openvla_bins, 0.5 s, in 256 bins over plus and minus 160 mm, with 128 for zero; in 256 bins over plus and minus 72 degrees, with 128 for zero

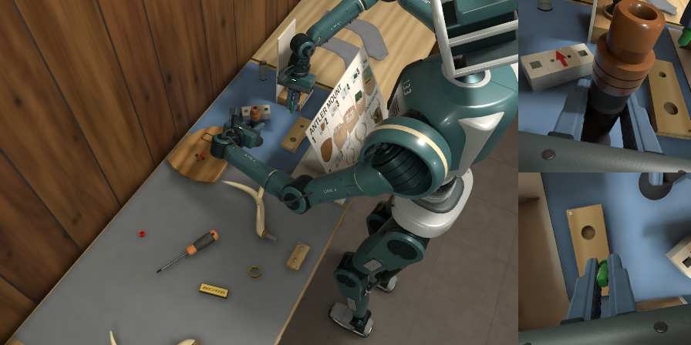R 107 -218 1441, -10 75 65, -90 -36 26, 9. L -9 -162 1468, 50 -40 77, 85 43 -32, 30. Base. Camera 1187, -1 -58 -82

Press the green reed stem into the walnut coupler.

84 110 70 128 150 158 1 128 128 128 128 128 128 0 128 128 128
